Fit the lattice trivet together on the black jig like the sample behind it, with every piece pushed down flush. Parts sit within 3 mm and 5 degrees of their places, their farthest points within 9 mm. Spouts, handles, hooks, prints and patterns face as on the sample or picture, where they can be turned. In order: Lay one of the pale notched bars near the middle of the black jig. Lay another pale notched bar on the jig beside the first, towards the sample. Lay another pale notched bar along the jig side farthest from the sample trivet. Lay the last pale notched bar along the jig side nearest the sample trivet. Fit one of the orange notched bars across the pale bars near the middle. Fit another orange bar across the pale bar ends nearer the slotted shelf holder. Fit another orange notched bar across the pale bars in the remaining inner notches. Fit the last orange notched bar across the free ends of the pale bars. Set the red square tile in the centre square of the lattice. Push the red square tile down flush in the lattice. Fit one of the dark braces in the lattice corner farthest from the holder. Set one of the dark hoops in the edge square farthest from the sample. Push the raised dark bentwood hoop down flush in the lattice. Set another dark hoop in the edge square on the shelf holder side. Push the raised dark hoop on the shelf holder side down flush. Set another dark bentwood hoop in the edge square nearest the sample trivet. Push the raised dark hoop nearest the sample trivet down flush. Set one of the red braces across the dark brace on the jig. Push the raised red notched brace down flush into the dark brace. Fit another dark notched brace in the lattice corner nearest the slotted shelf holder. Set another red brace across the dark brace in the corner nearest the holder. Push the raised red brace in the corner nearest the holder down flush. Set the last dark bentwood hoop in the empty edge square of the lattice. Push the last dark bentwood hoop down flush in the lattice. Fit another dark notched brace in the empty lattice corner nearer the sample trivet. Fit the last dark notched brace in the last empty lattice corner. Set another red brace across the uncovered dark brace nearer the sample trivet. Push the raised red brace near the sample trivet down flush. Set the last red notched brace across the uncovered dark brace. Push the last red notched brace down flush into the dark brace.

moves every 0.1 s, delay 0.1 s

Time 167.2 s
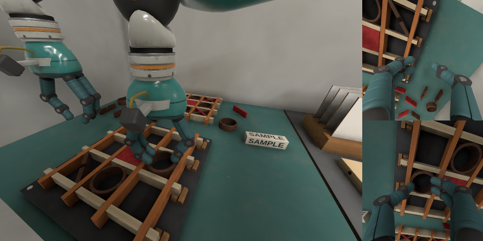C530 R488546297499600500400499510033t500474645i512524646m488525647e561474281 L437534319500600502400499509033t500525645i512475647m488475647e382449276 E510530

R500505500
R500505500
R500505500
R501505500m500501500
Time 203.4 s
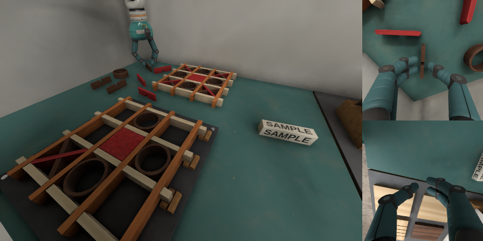C542 R551531253499600501518499598015t500483645i512515647m488516646e607464202 L459548404504600504413505451018t500518646i512483647m488483647e431466336 E542542

hold
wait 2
L500501500t500495500i500505500m500505500
hold
Lt500495500i500505500m500505500
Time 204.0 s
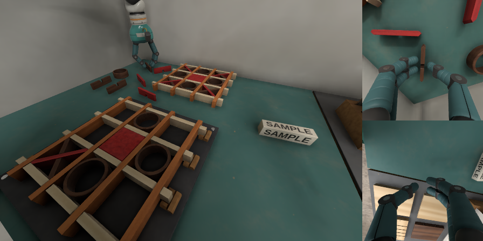C542 R551531253500600501518499598015t500483645i512515647m488516646e607464202 L459549403504600504413505451014t500516646i512485647m488485647e431466336 E542542

Lt500495500i500505500m500505500
Lt500495500i500505500m500505500
Lt500495500i500505500m500505500
Lt500494497i500505498m500505498
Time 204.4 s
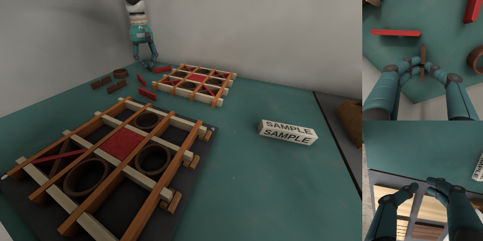C542 R551531253500600501518499598015t500483645i512515647m488516646e607464202 L459549404504600504413505451005t500511646i512489647m488489647e431466336 E542542

L500500500t500482490i500514493m500514493
Lt500471481i500523487m500523487
Lt500469479i500525486m500525486
Lt500469479m500525486
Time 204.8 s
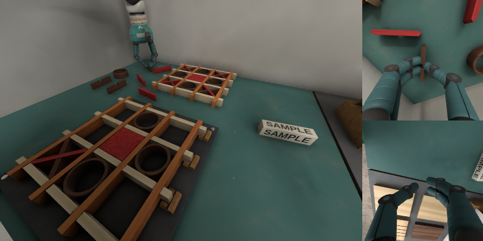C542 R551531253499600501518499598015t500483645i512515647m488516646e607464202 L459549403504600504413505451000t500509645i512491646m488491646e431466336 E542542

Lt500470480
hold
Li500525486
hold
L500494500
L500484500
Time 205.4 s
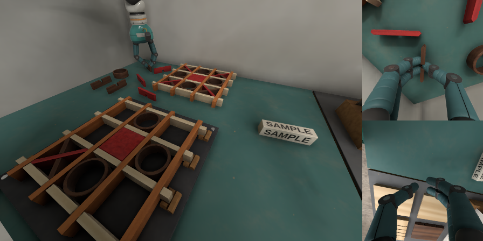C542 R551531253500600501518499598015t500483645i512515647m488516646e607464202 L459549403504600504413505451000t500508644i512491646m488491646e431466336 E542542

L503476491
L508474475500501500500
L512479461500503500500e470468491
L515487451499503499500e472473490
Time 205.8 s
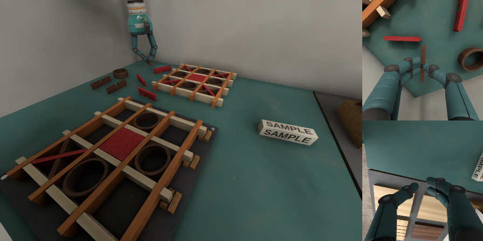C542 R551531253500600501518499598015t500483645i512515647m488516646e607464202 L462539396504600505412506453000t500508644i512491646m488491646e421454333 E542542

L517495446499503499500e476481490
L518498445499503499500e479486490
L517500445499503499500e484490492
L517501445499503500500e489492494
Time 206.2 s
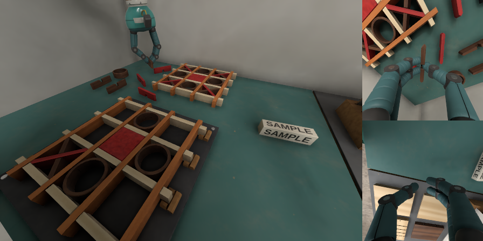C542 R551531253500600501518499598015t500483645i512515647m488516646e607464202 L469537373506600504410507456000t500508644i512491646m488491646e412447329 E542542

L518500446499503500500e494493496
L518499446500503499500
L517500446500503499500
L517500446499503499500
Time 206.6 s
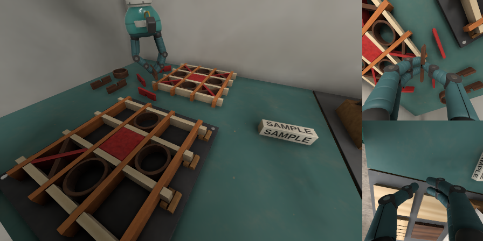C542 R551531253500600501518499598015t500483645i512515647m488516646e607464202 L477537349507600504408508461000t500508644i512491646m488491646e410445328 E542542

L517499446499503499500
L517499446
L517500446499502499500e521500507
L518500446500503499500
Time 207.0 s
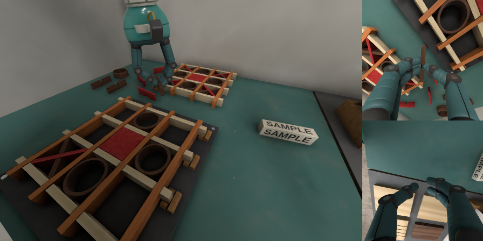C542 R551531253500600501518499598015t500483645i512515647m488516646e607464202 L485536326508600504407509464000t500508644i512491646m488491646e416445330 E542542

L517501447500503499500
L516501449499503500500
L513504457499502500500t500471482m500526486
L509508471500501499500
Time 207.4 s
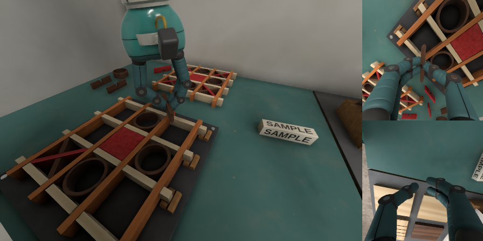C542 R551531253500600501518499598015t500483645i512515647m488516646e607464202 L493537303509600503406509469000t500508644i512491646m488491646e431448334 E542542

L505508484
hold
L500501499
hold
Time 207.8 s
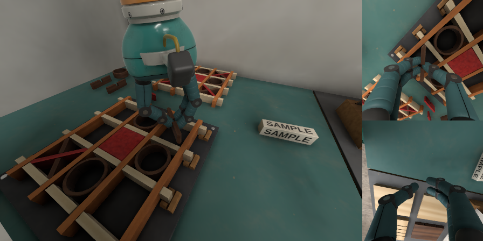C542 R551531253500600501518499598015t500483645i512515647m488516646e607464202 L495539297510599503406510469000t500508644i512491646m488491646e435450335 E542542

hold
hold
L501501501500501500500
L501502502500502499500
L501503502
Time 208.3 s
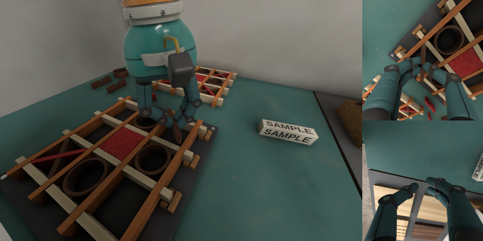C542 R551531253499600501518499598015t500483645i512515647m488516646e607464202 L495540297510599503405511470000t500508644i512491646m488491646e435451335 E542542

L500502501
L500501500
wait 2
L500501500
L500502499501500500500
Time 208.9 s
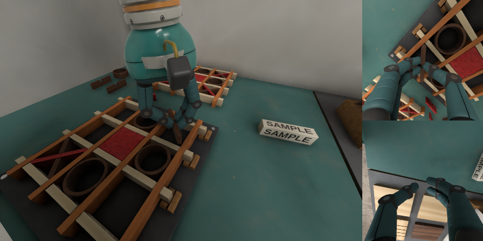C542 R551531253500600501518499598015t500483645i512515647m488516646e607464202 L495541298511599503405511471000t500508644i512491646m488491646e435451335 E542542

L500503499e505499500
L500503500
L500504500
L499505500
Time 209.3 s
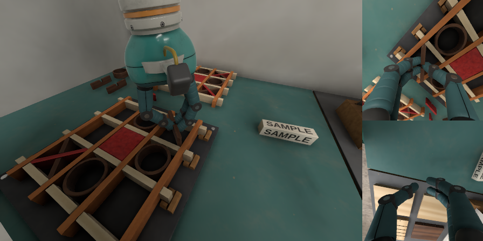C542 R551531253500600501518499598015t500483645i512515647m488516646e607464202 L495542297511599504405511471000t500508644i512491646m488491646e436452335 E542542

L500506500
L500506500
L500507500
L500507500
